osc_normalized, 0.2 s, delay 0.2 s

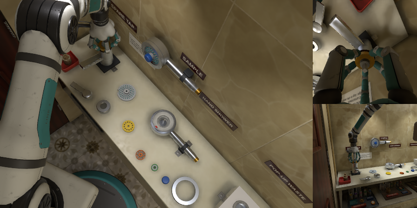R 696 188 132, 0 0 -100, 89 -46 1, 45, tips 0 -30 145, 29 -9 146, 19 24 146, -17 25 146, -29 -9 146. Camera 140 -204 1073, 39 8 -92, 41 -91 10

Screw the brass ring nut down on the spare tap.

[0.000, 0.000, 0.000, -0.001, -0.005, -0.613, 0.62, 0.000, 0.000, 0.000, 0.000, 0.000, 0.000, 0.000, 0.000, 0.000, -0.007, -0.001, -0.003, 0.000, 0.000, 0.000]
